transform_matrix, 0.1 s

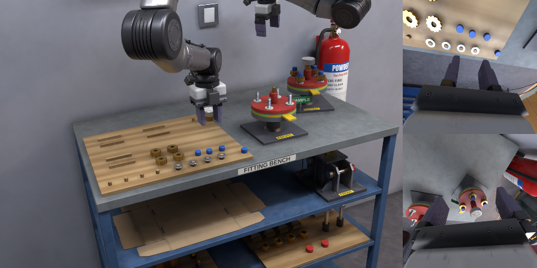R 417 -243 292, 10 -13 -99, 43 -89 16, 94. L 70 198 139, 0 0 -100, -7 -100 0, 39. Base. Camera -942 685 609, 83 -37 -42, -44 -90 -6
right matrix: 0.896 0.433 0.098 0.417 0.443 -0.887 -0.129 -0.243 0.031 0.159 -0.987 0.292; gripper: 0.094
left matrix: 0.998 -0.068 -0.003 0.070 -0.068 -0.998 -0.001 0.198 -0.003 0.001 -1.000 0.139; gripper: 0.039
base: 0.000 0.000 0.000

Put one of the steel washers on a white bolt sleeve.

right matrix: 0.896 0.433 0.098 0.417 0.443 -0.887 -0.130 -0.243 0.031 0.160 -0.987 0.292
left matrix: 0.998 -0.069 -0.002 0.063 -0.069 -0.998 0.000 0.241 -0.002 0.000 -1.000 0.114
